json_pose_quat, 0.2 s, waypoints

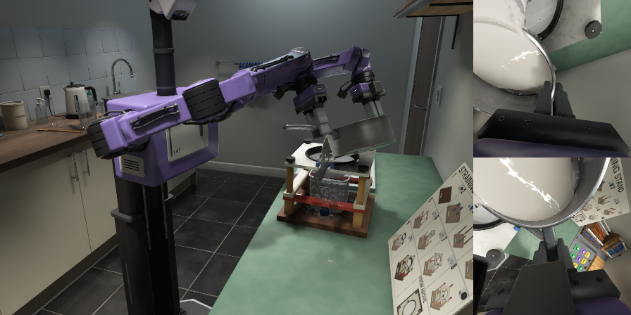R 525 104 321, 46 -24 -85, 75 -41 52, 23. L 634 302 322, 46 -25 -85, 48 87 1, 10. Base. Camera 846 -824 578, -51 79 -32, 84 54 -2
{"right": {"position": [0.525, 0.104, 0.321], "rotation": [0.230, 0.828, 0.492, 0.143], "gripper": 0.023}, "left": {"position": [0.634, 0.302, 0.322], "rotation": [0.264, 0.242, 0.932, -0.066], "gripper": 0.010}, "base": [0.000, 0.000, 0.000]}

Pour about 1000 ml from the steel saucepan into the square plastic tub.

{"right": {"position": [0.521, 0.103, 0.326], "rotation": [0.244, 0.826, 0.486, 0.151], "gripper": 0.000}, "left": {"position": [0.631, 0.304, 0.327], "rotation": [0.278, 0.237, 0.929, -0.067], "gripper": 0.000}}
